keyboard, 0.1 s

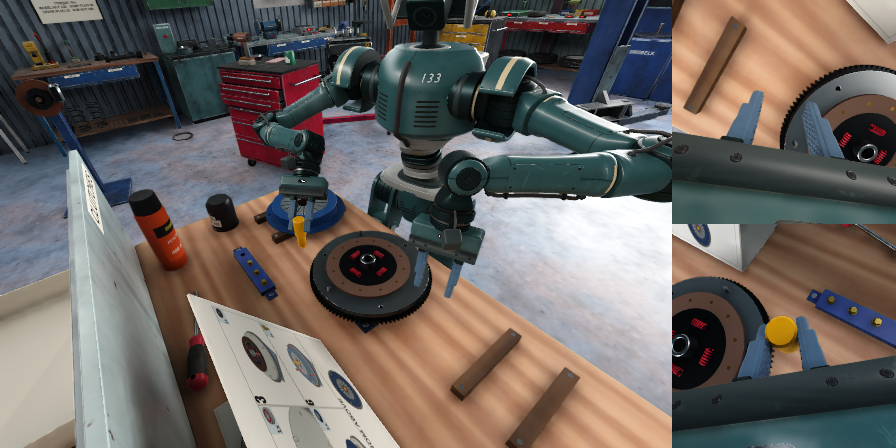R -112 449 586, -15 71 -69, -98 0 20, 27. L 157 435 380, -12 97 -21, -86 0 52, 45. Base. Camera 593, -3 60 80, 100 5 0

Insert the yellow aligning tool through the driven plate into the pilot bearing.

R> d25 r6 s7 x27 L> d12 r5 s15 i3 l2
